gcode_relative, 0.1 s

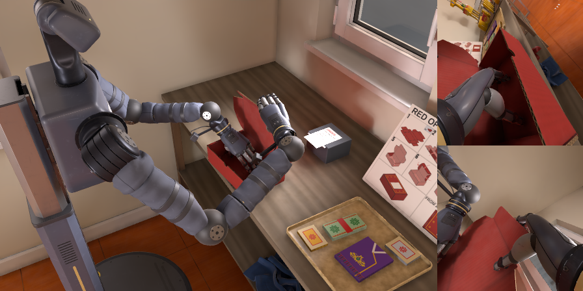R 600 -68 1001, 47 68 -56, -16 69 70, 96, tips 19 -12 123, 19 109 123, 4 106 125, -13 107 122, -28 104 102. L 534 10 774, 30 1 -95, -18 98 -5, 96, tips 14 11 121, 21 -102 125, 4 -106 125, -12 -107 122, -28 -104 102. Base. Camera -26 -1022 1808, 32 71 -63, 89 -45 -5

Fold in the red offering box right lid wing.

T1 G91 G1 X-3.8 Y-0.3 Z-8.2 A0.6 B-3.4 C0.0 S96.0
T1 M100 (thumb) -1.0 -0.5 -0.8
T1 M100 (index) 1.2 -0.4 0.1
T2 G91 G1 X0.0 Y0.0 Z0.0 A0.0 B0.0 C0.0 S85.5
